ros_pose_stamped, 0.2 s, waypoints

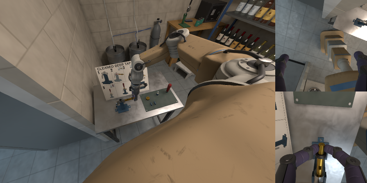R 374 -268 131, 4 9 -99, -93 37 0, 6, tips 0 -11 145, 0 12 146. L 373 222 614, 0 0 -100, 0 -100 0, 126, tips 0 75 146, 0 -74 147. Base. Head -40 54. Camera 71 -48 735, 44 -38 -81, -65 -76 0
right_pose: {position: {x: 0.3739, y: -0.2684, z: 0.1307}, orientation: {x: -0.562, y: 0.825, z: 0.028, w: 0.044}}
right_gripper: {position: 0.0063}
right_thumb: {thumb_x: 0.0000, thumb_y: -0.0111, thumb_z: 0.1452}
right_index: {index_x: 0.0000, index_y: 0.0118, index_z: 0.1457}
left_pose: {position: {x: 0.3726, y: 0.2216, z: 0.6137}, orientation: {x: -1.000, y: 0.000, z: 0.001, w: 0.000}}
left_gripper: {position: 0.1261}
left_thumb: {thumb_x: 0.0000, thumb_y: 0.0745, thumb_z: 0.1460}
left_index: {index_x: 0.0000, index_y: -0.0740, index_z: 0.1465}
base: {forward: 0.0000, left: 0.0000, turn_left: 0.000}
head: {pan: -0.702, tilt: 0.948}

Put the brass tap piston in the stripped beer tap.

right_pose: {position: {x: 0.3761, y: -0.2634, z: 0.1311}, orientation: {x: -0.562, y: 0.826, z: 0.028, w: 0.044}}
right_gripper: {position: 0.0000}
right_thumb: {thumb_x: 0.0000, thumb_y: 0.0117, thumb_z: 0.1327}
right_index: {index_x: 0.0000, index_y: -0.0216, index_z: 0.1251}
left_pose: {position: {x: 0.3724, y: 0.2214, z: 0.6138}, orientation: {x: -1.000, y: 0.000, z: 0.001, w: 0.000}}
base: {forward: 0.0001, left: 0.0001, turn_left: 0.000}
